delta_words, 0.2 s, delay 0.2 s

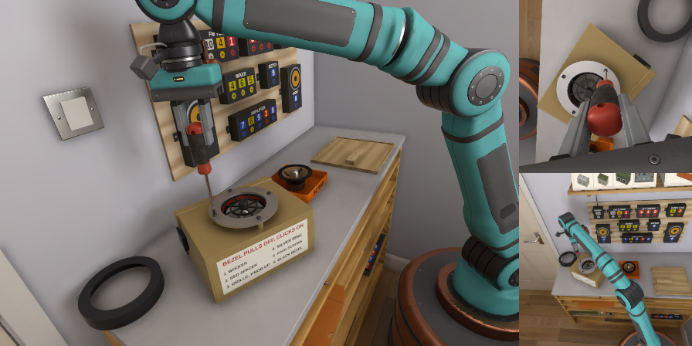R -129 162 473, 0 100 -1, -99 0 16, 30. Camera 1301, -5 46 89, 99 10 0

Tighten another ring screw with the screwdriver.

R left 1 down 3 cw 41 tipright 1 close 9
